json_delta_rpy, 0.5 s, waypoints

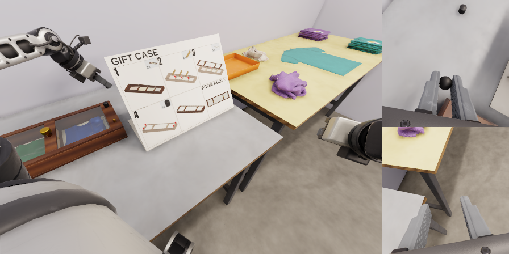R 499 -144 141, 75 0 -66, 0 -100 0, 42. L 419 611 114, 53 -6 -85, -13 -99 -1, 17. Base. Head 30 45. Camera 111 41 418, 61 35 -71, 50 -87 0

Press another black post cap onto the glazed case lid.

{"right": {"position": {"x": 0.1, "y": -0.1, "z": -0.1}}, "left": {"position": {"x": -85.9, "y": -53.2, "z": 5.2}, "rotation": {"roll": -0.2, "pitch": 0.1, "yaw": -6.7}, "grip": 0.08}, "base": {"forward": 0.1, "left": 0.0, "turn_left": 0.0}}
